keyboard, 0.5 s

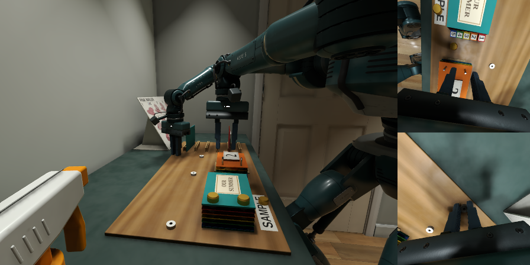R -89 221 682, 0 100 0, -79 0 61, 15. L 76 140 498, -3 100 -8, -98 -1 20, 32. Base. Camera 887, 0 21 98, 100 0 0

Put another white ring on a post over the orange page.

R> d43 r42 s35 x4 L> a53 r13 s98 k6 e4 j2
